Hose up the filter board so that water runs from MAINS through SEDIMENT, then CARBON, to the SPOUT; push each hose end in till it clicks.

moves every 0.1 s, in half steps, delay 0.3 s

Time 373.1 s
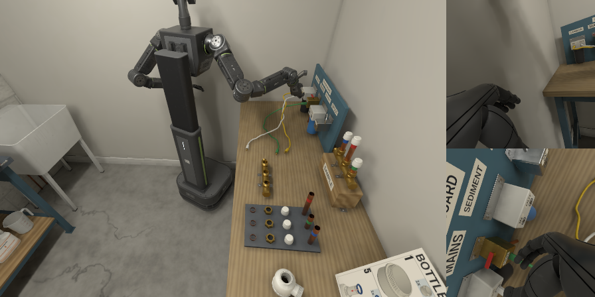C541 R618651545562532572509588453033t513516604i520562605m506562605r492534556l482533550e519623496 L448690631554581477424535445081t513510603i518411604m503410605r489410602l476412586e358632588

B501479429
B501478426
B501477423
B502477420
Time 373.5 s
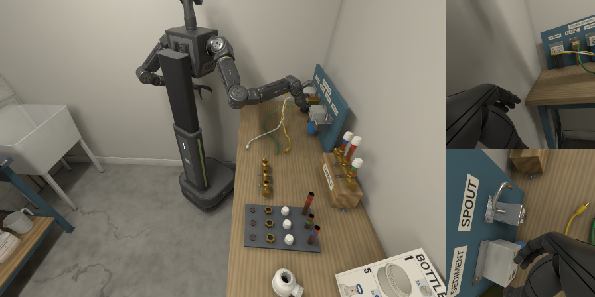C541 R617652509574532559501588452033t513516604i520562605m506562605r492534556l482533550e509623478 L465690625549581468415535459081t513510603i518411604m503410605r489410602l476412586e368632599

B501476417
B501475414
B501475413
B502474412
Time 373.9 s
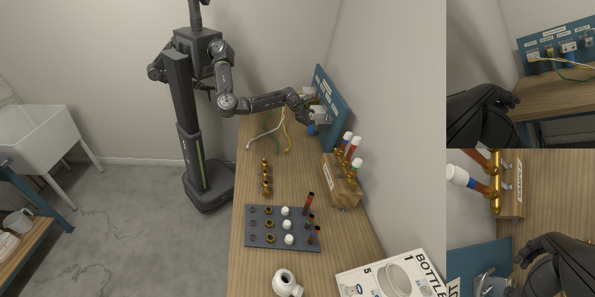C541 R605652466585532541490588453033t513516604i520562605m506562605r492534556l482533550e493623460 L484690613540581458408535479081t513510603i518411604m503410605r489410602l476412586e384632610

B502474411
B501473409
B501474409
B501474409
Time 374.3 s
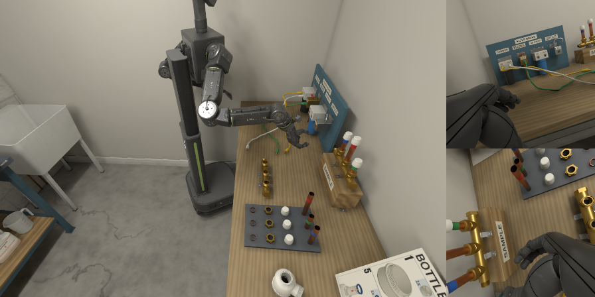C541 R582652422593532519478588457033t513516604i520562605m506562605r492534556l482533550e472623445 L501690595528581449406535503081t513510603i518411604m503410605r489410602l476412586e403632617

B501474409
B501473410
B501474411
B502475413
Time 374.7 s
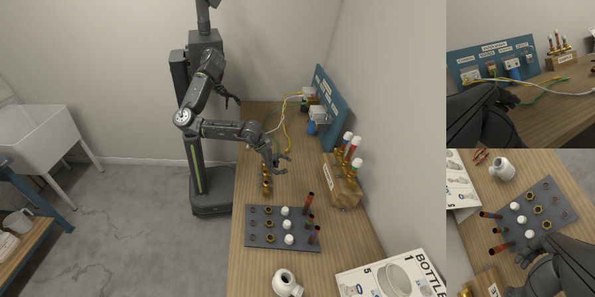C541 R546652385595532494468588464033t513516604i520562605m506562605r492534556l482533550e446623435 L513690573514581444410535527081t513510603i518411604m503410605r489410602l476412586e425632619

B502475414
B501475416
B501476418
B501477421
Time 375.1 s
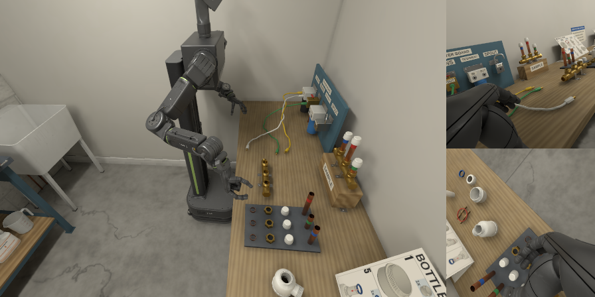C541 R504652358590532470460588474033t513516604i520562605m506562605r492534556l482533550e419623432 L519690549499581442420535549081t513510603i518411604m503410605r489410602l476412586e445632616

B502478424
B501479428
B501480432
B501481435
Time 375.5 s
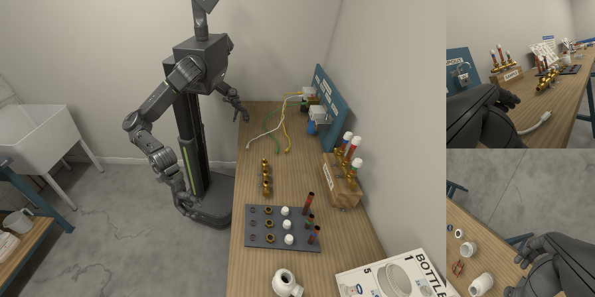C541 R460652344581532450455588484033t513516604i520562605m506562605r492534556l482533550e395623436 L519690526486581443433535566081t513510603i518411604m503410605r489410602l476412586e462632609

B502482439
B501484444
B501485449
B501487453
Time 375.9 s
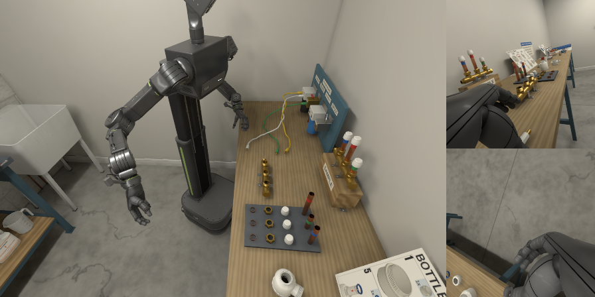C541 R421652341569532436453588493033t513516604i520562605m506562605r492534556l482533550e377623443 L515690508475581447448535578081t513510603i518411604m503410605r489410602l476412586e475632600

B502488458
B501489463
B501491469
B501493474
